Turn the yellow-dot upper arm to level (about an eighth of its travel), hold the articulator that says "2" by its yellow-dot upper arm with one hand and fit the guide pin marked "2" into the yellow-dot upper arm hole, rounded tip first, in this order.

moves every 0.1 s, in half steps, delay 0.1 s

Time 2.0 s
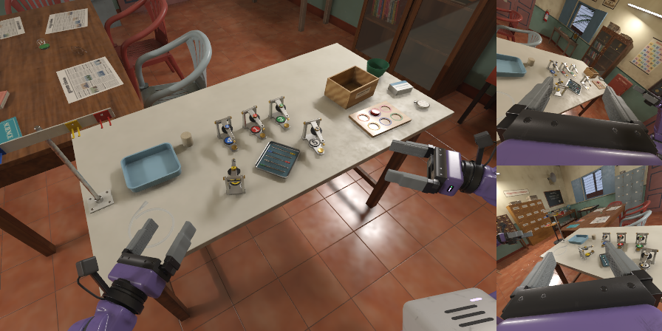C550 R576616358409507540540507591094e675674306 L457620320531507595589463474094e429664199

hold
R500496500 L500496500
R500484500e500484500 L500484500e500484500
R500468500e500468500 L500468500e500468500
R500450500e500452500 L502450499e500452500
R500438500e499442503 L502438499e499442503
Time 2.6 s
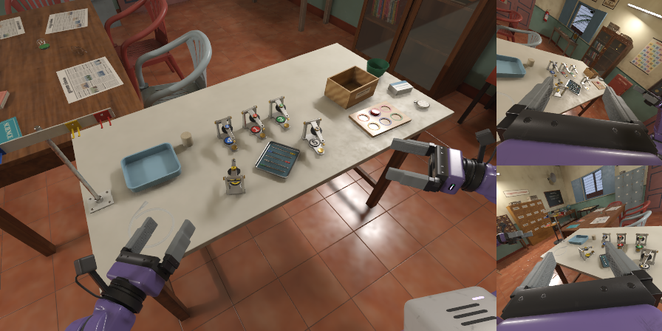C550 R576614359409507540540507591094e675671306 L457618320531507595589463474094e429661200

R500432500e498436505 L500432500e499438503
R500434500e499438503 L500436500e499438503
R500442500e500442500 L500442500e500442500
R500444500e501444497 L500444500e500444500
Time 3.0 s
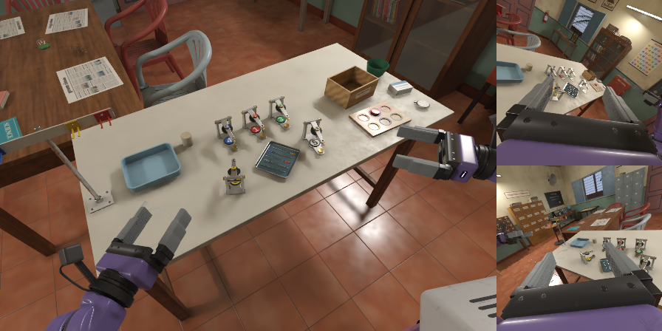C550 R576603359409507540540507591094e675661307 L457607320531507595589463474094e429651200

R500446500e501446497 L500444500e500444500
R500442500e500442500 L500442500e500442500
R500442500e500442500 L500442500e500442500
R500448500e501446497 L500448500e501446497
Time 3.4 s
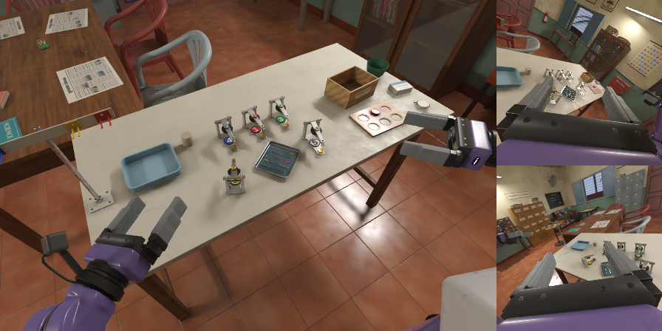C550 R576593359409507540540507591094e675649307 L457596320531507595589463474094e429639200

R500462500e502458495 L500462500e502456495
R500478500 L500478500
hold
R500498500
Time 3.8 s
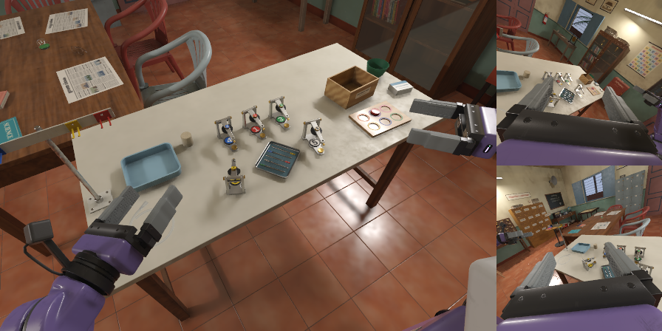C550 R576587359409507540540507591094e675644306 L457590320531507595589463474094e429634200

hold
hold
hold
R494508507499500498494 L496504511497498499495
R487520519497500495487 L490510527496496495491
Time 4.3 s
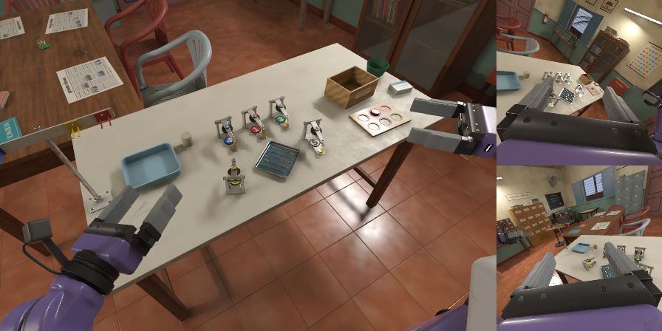C550 R576587359409507540540507591094e675644306 L457590320531507595589463474090e429633200

R473542537496500491500 L483520554492492493500
R462560555495500485493 L476528577489490490495
R451582574493502479500 L469540605484486485500
R441598587491502476493 L464550622483484482494
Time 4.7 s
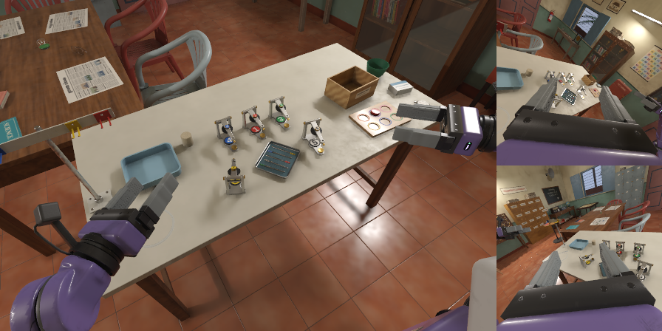C550 R570595367409515539541506591074e674640309 L454594331526512596588457481080e428627206

R435608597490502474500 L464558636483482477500
R435614601489502472493 L464564640483484473494
R435616603488502470500 L469572638484486470500
R437618602488502470493 L474578633484488466494
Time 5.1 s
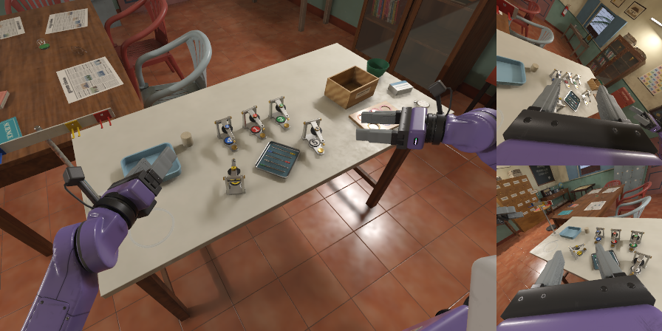C550 R561611381413530539542506591060e672633315 L449603351521518596583445492068e427618217

R438620604490502469500 L484588627487490462500
R440620603490502469492 L492596621489494457494
R443620604490502469500 L503606611492502451500
R443618604488502470492 L514614602495508447494
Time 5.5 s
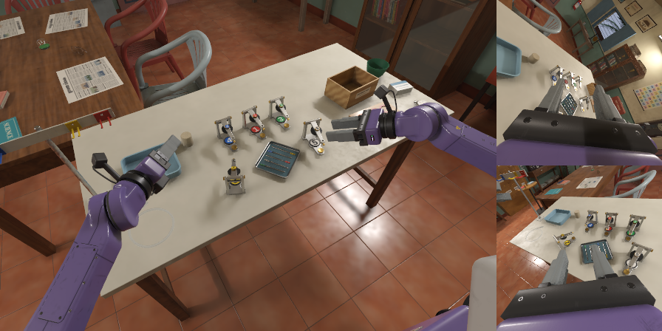C550 R549634400421549536543504590045e658620329 L447620375522521595566425501056e428616239

R443616606487502468500 L524624588495514443500
R445616605489502467494 L533630575496518440495
R448616601489502467500 L539634561495524436500
R453616597490502469496 L543634549496528435497
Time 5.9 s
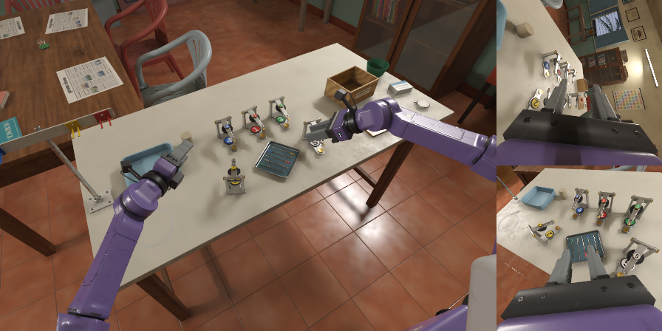C550 R540654418431565532544502590031e639616342 L452641389538515591538407499045e430638255

R459616583490502474500 L545630539496528440500
R468614568493502479500 L542624533498526448500e568624561
R480604547496502486500 L537608527497520460500e567596555
R488588530498502492500 L530592521498514472500
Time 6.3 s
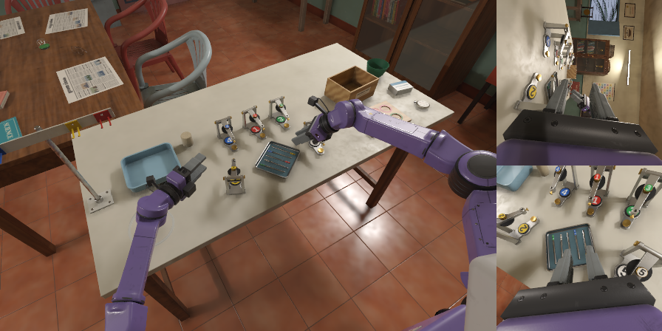C550 R535671429440575529544501590027e623620348 L459660395553503585510401498042e437654263

R496566515 L520568515497508484500
R498546505 L514546511
R500524500
R499510498 L504510503
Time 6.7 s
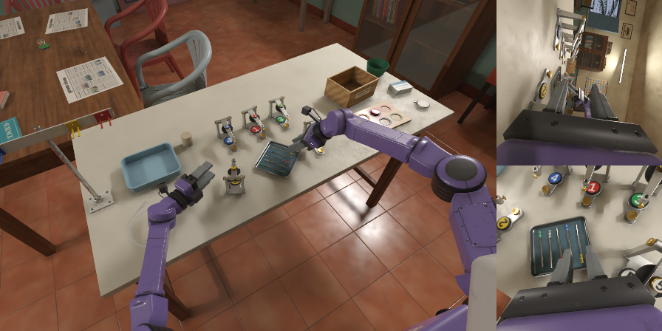C550 R534683432442577529545500589027e616627351 L462671397557499582500400499042e446664270

hold
hold
R500500500
hold
R500502500500500500492 L505500502
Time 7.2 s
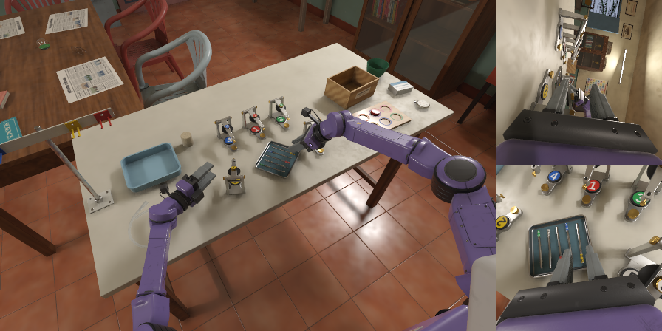C550 R534683432442577529545500589027e616627351 L462672397557499582500400499042e446664270

R500506500 L517504508
R500514500500502500496 L534512517
R500524500 L551518529502500499500
R500530500500504500500 L558520539
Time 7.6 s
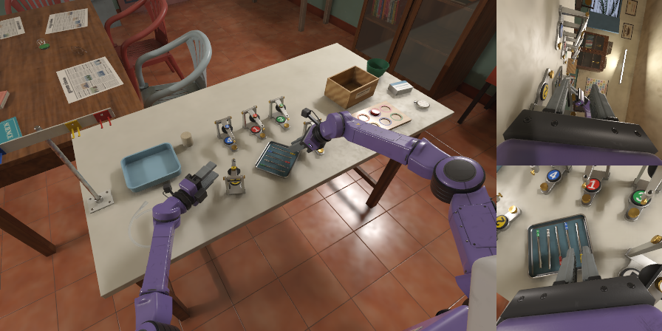C550 R533684432443576529546500589015e616627351 L466673399557499582500400499042e447664271

R500530500 L556514544
R500524500 L546508542
R500520500 L533502538
R500516500 L522500529
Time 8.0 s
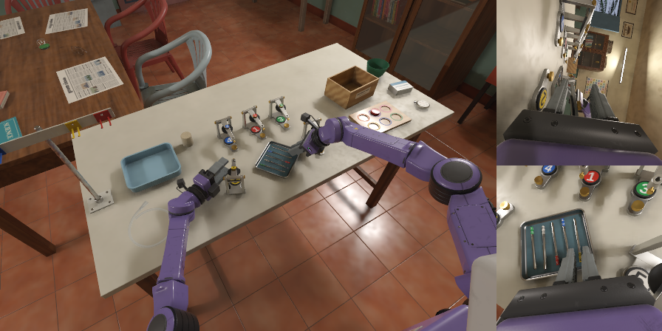C550 R534690432443577530547500588015e616630351 L475675407558498582499400498042e456665280

R500512500 L515500522
L509500514
hold
hold
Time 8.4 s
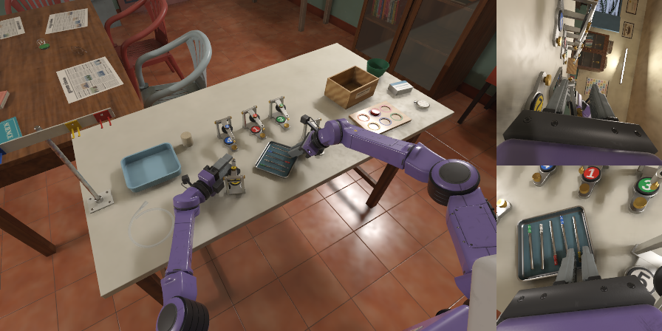C550 R534691432443576530547500588015e615630351 L477675410557498582500400498042e460663283

hold
R500502500499500498485
hold
hold
R500502500500500500500 L500502500
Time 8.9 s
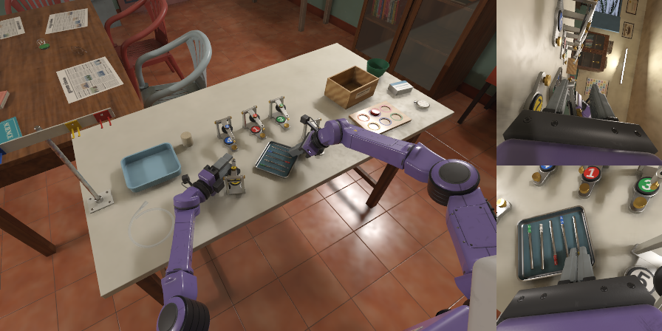C550 R534691432443577530547500588005e615630351 L477675410557499582500400499042e460663283

hold
hold
hold
R500498500 L500498500500500500492
R500492500 L501498502500500500484
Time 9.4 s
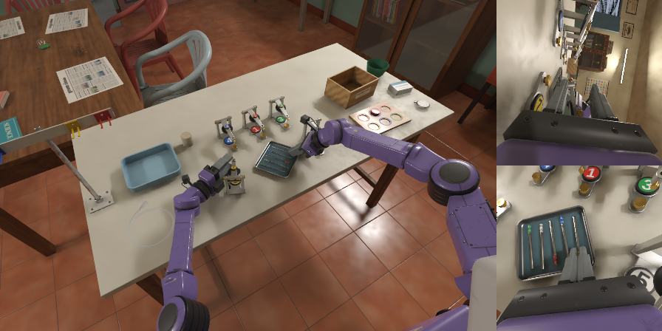C550 R534691432443577530547500588005e615630351 L477675410557499582500400499042e460663283

R500480500 L501496502
R500462500 L501492502500500500492
R500444500 L501490502
R501430497 L499490503500500500496
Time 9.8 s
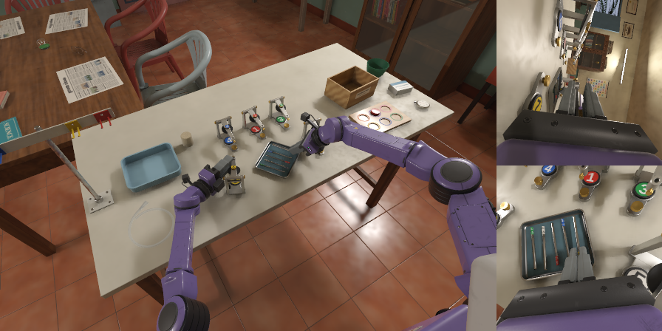C550 R534687432443577530547500588005e616629351 L477675410557499582500400499018e460663283

R500422500 L499492503
R500422500 L499492503
R500434500 L499494503
R499450498 L499494503
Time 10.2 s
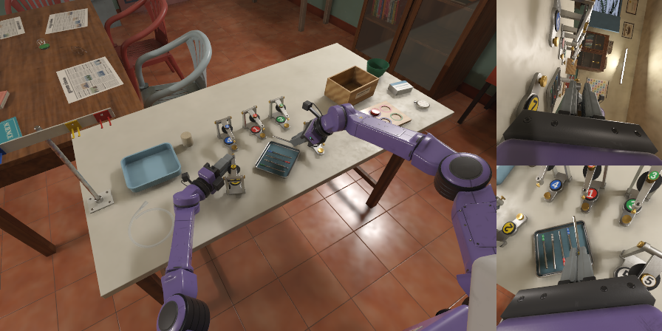C550 R534673432443577530547500588005e616622350 L477673411557499582500400499014e460662284

R499472498
L500498500
hold
L500500500500500500486
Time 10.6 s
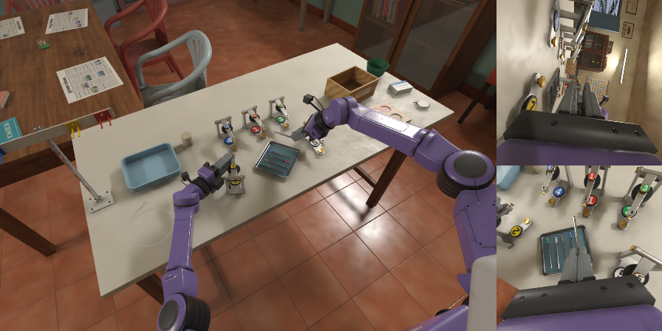C550 R534670432443577530547500588005e616621350 L477673411557499582500400499014e460661284

hold
hold
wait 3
R496488500495506503500
R490474498490514507500
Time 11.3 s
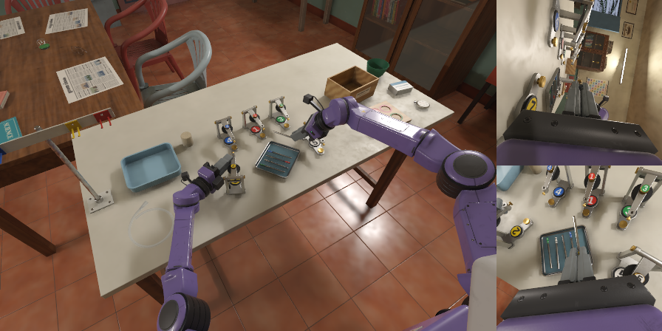C550 R534670432443577530547500588005e616621350 L477673411557499582500400499006e460661284

R478452495480526514500
R468434493469536519500
R458414491456548525500
R448402489448558531500
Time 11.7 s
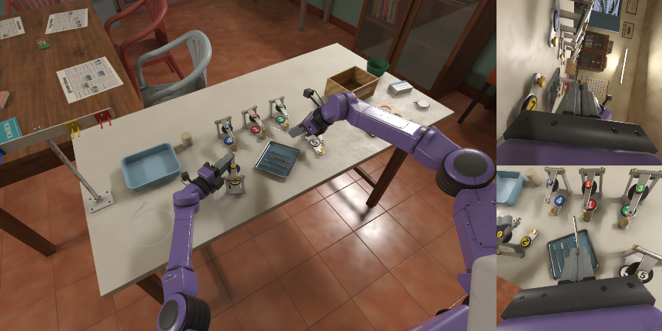C550 R531664432442576530557512581005e614619349 L477673411557499582500400499006e461661284

R445400486443566533500
R441408483440568532500
R441424483438568533500
R441442481436568532500
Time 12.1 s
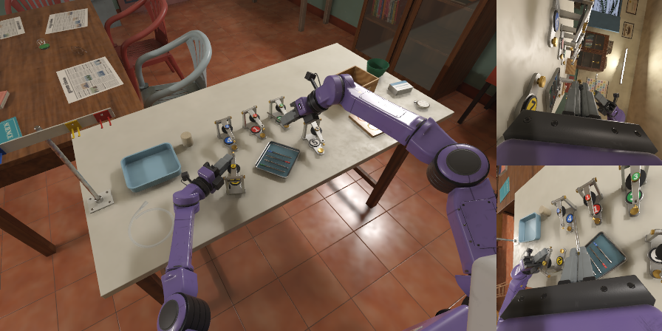C550 R521646429438574526577549542005e604612348 L477673411557499582500400499006e461661284

R442460481436568532500
R442476479433566531500
R442490479433566531500
R441500477430564530500
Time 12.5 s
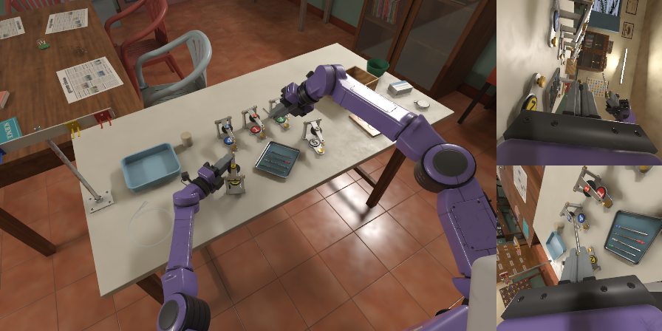C550 R512640426435572524574567496005e598611347 L477673411557499582500400499006e461661284

R439506473430564530500
R438508471429564528500
R437510470429564527500
R437510470428562525500
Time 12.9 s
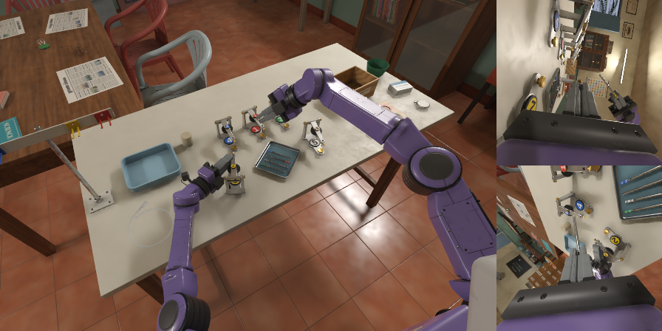C550 R500640421431569520546564438005e590613346 L477673411557499582500400499006e460661284

R436510468428562525500
R436510468428560525500
R439510469431556521500
R443512472436550519500
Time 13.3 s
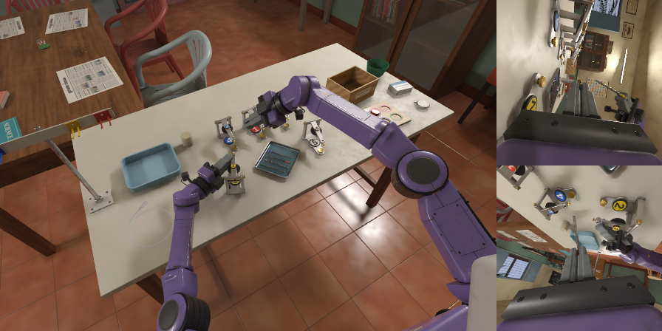C550 R490642416428567517510534407005e584615344 L477673411557499582500400499006e461661284

R453514475448542516500
R463518482459532512500
R479518488473520508500
R489520494
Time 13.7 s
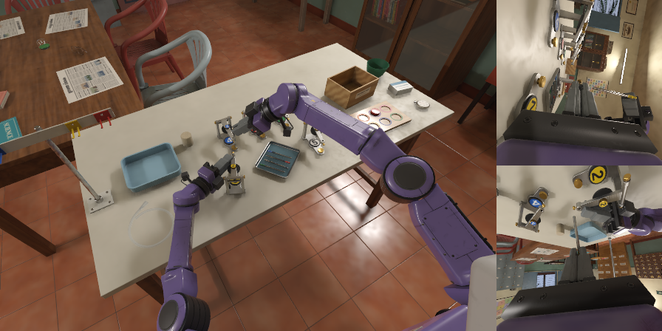C550 R482645412425565514485505401005e579617343 L477673411557499582500400499006e461661284

R496514497495504503500
R499512498
hold
hold
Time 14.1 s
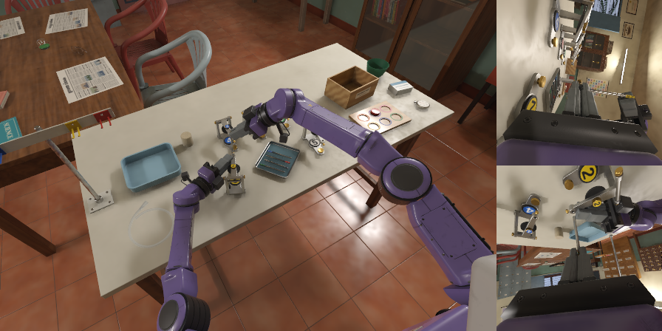C550 R481647412425565514482500402005e580618343 L477673411557499582500400499006e460661284

R500500500
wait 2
R498502501
R498504501
R498508501
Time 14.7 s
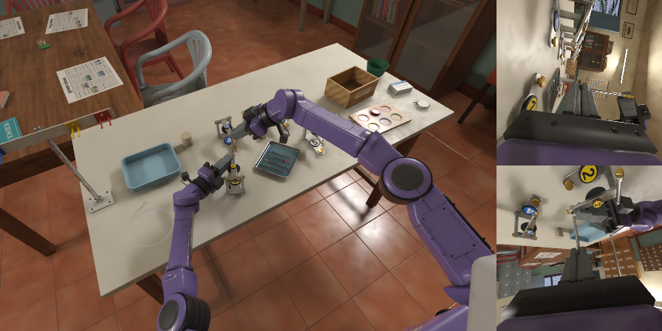C550 R481648412425565514483500402005e580618343 L477673411557499582500400499006e461661284

R498512501
R498516501
R498520501
R500524500
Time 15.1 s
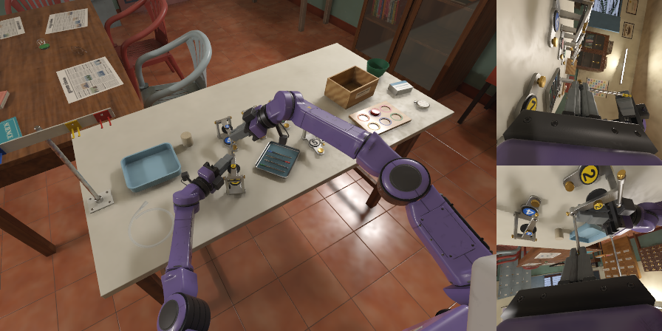C550 R481650412425565514483500402005e579619344 L477673411557499582500400499006e461661284

R501530502502500499500
R501538502
R500546500e504510505
R500552500
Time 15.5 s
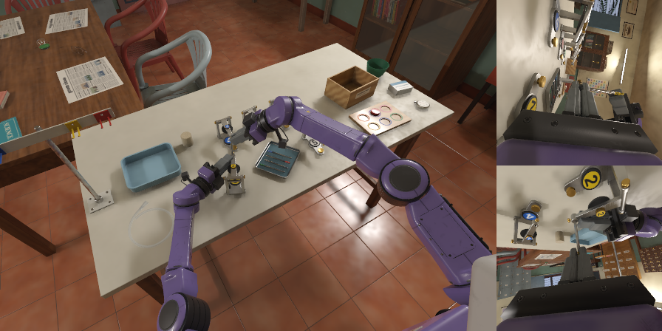C550 R481655412425565514483501402005e580621345 L477673411557499582500400499006e460661284

R500556500
R501554502
R500550500
R500540500
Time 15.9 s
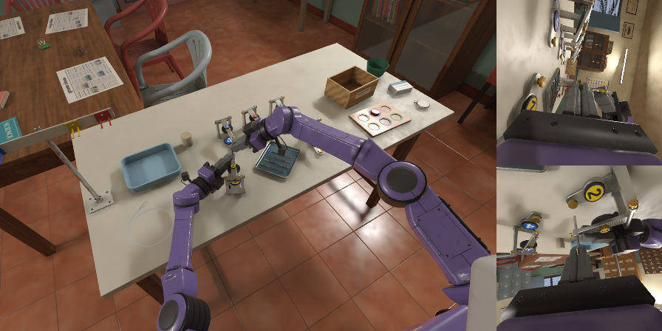C550 R481663412425565514483501402005e581623345 L477673411557499582500400499006e460661284

R500528500
R500518500
hold
R500504500
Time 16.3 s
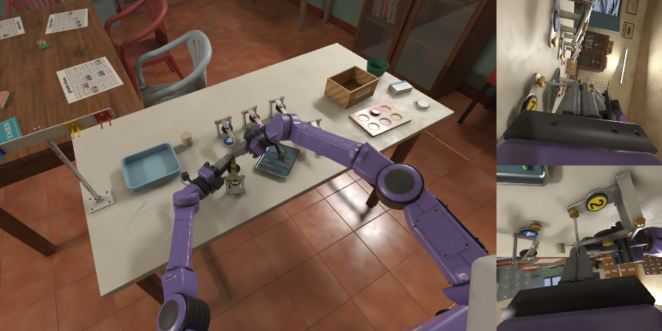C550 R481669412425565514483501402005e581626346 L477673411557499582500400499006e460661284

hold
hold
R500504500500500500510
R500504500500500500508
hold
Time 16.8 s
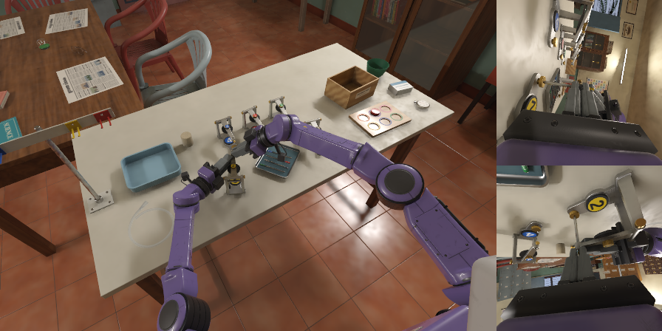C550 R481669412425564514483501402015e581626346 L477673411557499582500400499006e461661284

hold
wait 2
R506494499
R514488496500500500510 L500500500500500500510
R528476494 L500500500500500500509
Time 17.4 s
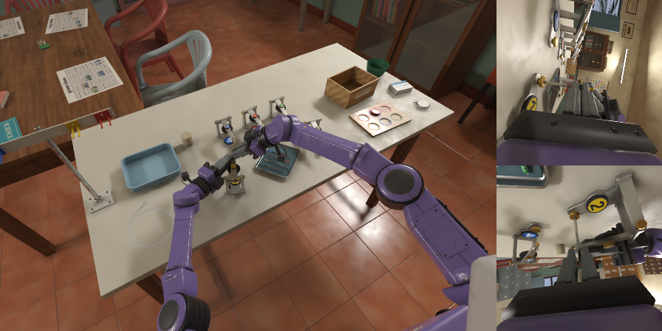C550 R481669412425564514483501402013e581626346 L477673411557499582500400499006e460661284

R540468486499500498528 L502498499500500500512
R557454476 L501498497
R570446461500500500509 L498498496500500500504
R580438449 L491500486
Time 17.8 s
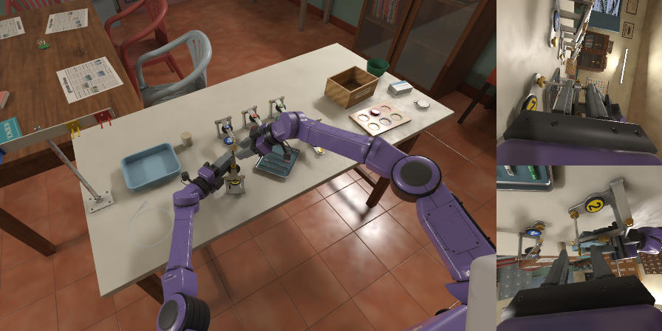C550 R488664410425565514482501402050e595617348 L477673411557499582500400499029e460662284

R582438444 L480498476501500502514
R568448453 L456490457
R549462464 L429482443500500500507
R527478478 L403472435
